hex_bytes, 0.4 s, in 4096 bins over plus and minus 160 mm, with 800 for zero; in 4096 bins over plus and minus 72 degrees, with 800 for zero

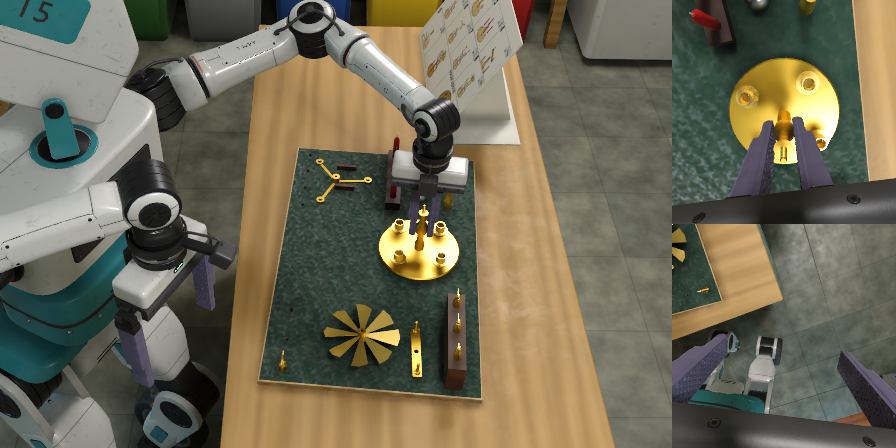R -188 940 695, 0 100 0, -47 0 -88, 128. L 187 1195 1144, -1 100 0, 99 1 -15, 21. Base. Camera 2137, 2 72 69, 100 -2 0

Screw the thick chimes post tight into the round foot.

8008008008008008000007F68058017FD808D95FFF800800800
